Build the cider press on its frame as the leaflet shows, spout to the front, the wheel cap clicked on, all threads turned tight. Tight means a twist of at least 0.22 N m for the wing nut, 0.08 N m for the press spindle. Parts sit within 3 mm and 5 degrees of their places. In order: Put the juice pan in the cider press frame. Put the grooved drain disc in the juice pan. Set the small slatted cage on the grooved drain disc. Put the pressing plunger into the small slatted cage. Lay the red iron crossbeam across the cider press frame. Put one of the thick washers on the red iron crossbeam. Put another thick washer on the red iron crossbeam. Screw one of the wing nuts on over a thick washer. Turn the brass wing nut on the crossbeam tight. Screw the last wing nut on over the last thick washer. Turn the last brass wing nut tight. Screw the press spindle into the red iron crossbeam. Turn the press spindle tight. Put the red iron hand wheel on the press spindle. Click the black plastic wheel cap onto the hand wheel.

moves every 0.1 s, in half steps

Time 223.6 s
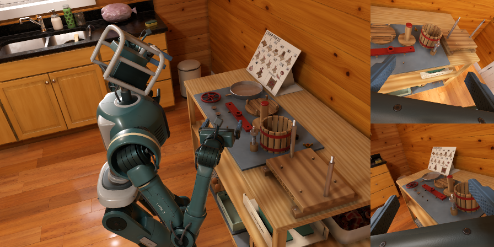C534 R518672503531507595595495469110e476738434 L467657609583550476479488403110e393696644

hold
R500494500 L500494500
R500482500e500482500 L500482500e500482500
R500466500e500464500 L500466500e500466500
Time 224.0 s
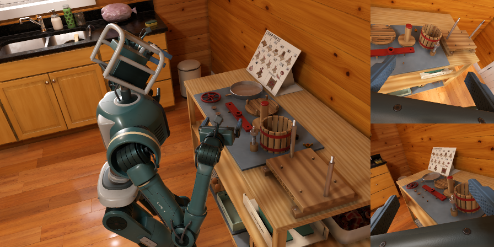C534 R518669503531507595595496469110e476736434 L467654609583550476479488403110e393695644

R500452500e503454499 L500452500e502452501
R500448500e508450498 L500448500e504448505
R500452500e506452499 L500452500e502452504
R500458500e500458500 L500458500e500456500
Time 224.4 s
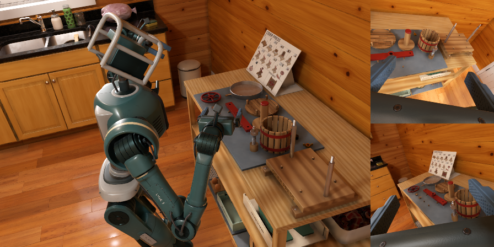C534 R518659503531507595595496469110e477726433 L467644609583550476479488403110e394684645

R500468500e492464502 L500466500e496466495
R500482500e486478503 L500482500e493482493
hold
hold
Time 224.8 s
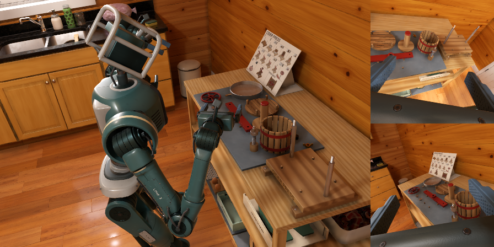C534 R518656503531507595595495469110e475721434 L467641609583550476479488403110e393680643

hold
hold
hold
B502503501
B507511502
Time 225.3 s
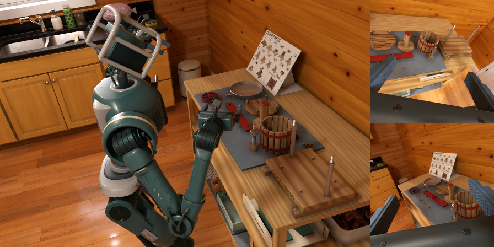C534 R518656503531507595595495469110e476721434 L467640609583550476479488403110e393680644

B513519503
B517526504
B519530505
B520531505
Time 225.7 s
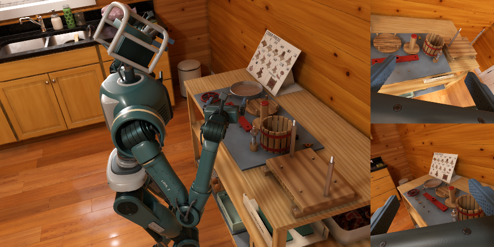C534 R524656515530507595595495470110e483721445 L472640620583550477480488403110e398680654

B518528505
B515523504
B510515503
hold
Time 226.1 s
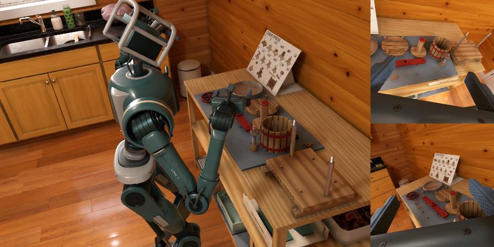C534 R530656527529507595596495471110e490721456 L477641631584550478482488402110e402680664

hold
hold
hold
hold
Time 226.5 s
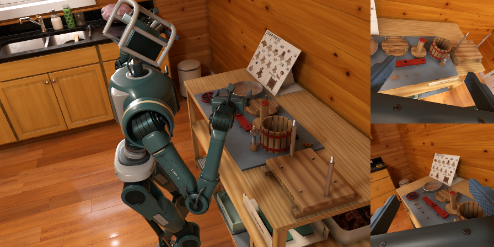C534 R530656526529507595596495471110e490721456 L477640631584550478482488402110e402680664

hold
hold
R501500481497508501500 L514514512502500501460
R502498458496516502500 L529528525501500503460
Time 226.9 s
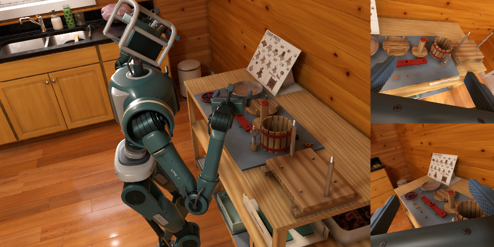C534 R530656524533508594595495468110e489721455 L479642633583551478482488402103e402680664

R503498436492526504500 L544540535501502506460
R503498425491530506500 L550548540503502507460
R503498425491530506500 L552552541503500507460
R503498432494528505500e479490471 L549554538503500507460
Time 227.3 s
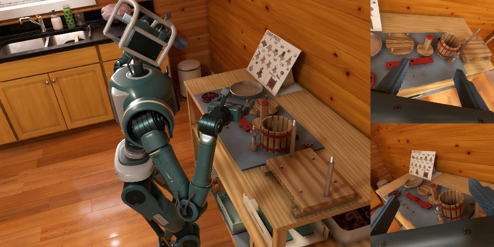C534 R531655510549514586587497451110e484718446 L488651639581554478481489403072e400683661

R506498431494528505500 L557562544504500508460
R505498429493526507500 L565572547506500509468
R505498426494528508500 L569580548506502512500e506486512
R503498425494530508500 L570582546505502513500e520480521
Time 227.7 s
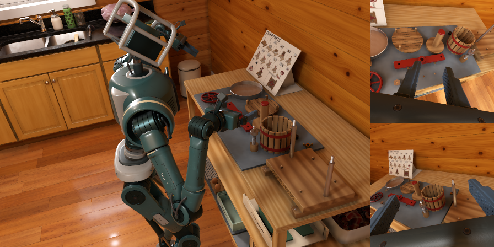C534 R532655493566521572574498432110e479716440 L503668650576562478480491403031e400681662

R502498431494528508500 L570582543506502512500e525476524
R500500432495526507500 L570584543506500512500e531470526
R498500428495530507500 L568584542508500513500e540468530
R499500424494532508500 L568582542507502515500e548468533
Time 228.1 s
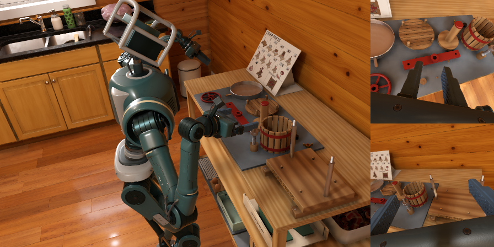C534 R532655478579527555557499418110e475713435 L517686659569570480479493402031e406675668

R500498437495526507500 L568584542507502515500
R502498455498518506500 L570584543506502512500
R500500478 L571584542506502512500
R500500493499502502500 L569582540508500513500
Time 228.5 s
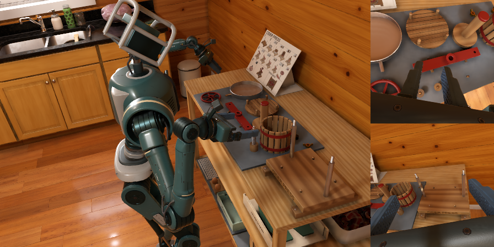C534 R532655470583531546548500412110e473711432 L530702666563576481477495403031e420667675

L569582540508500513500
L571584542506502512500
L571582542505502511500
L569580540506500509500
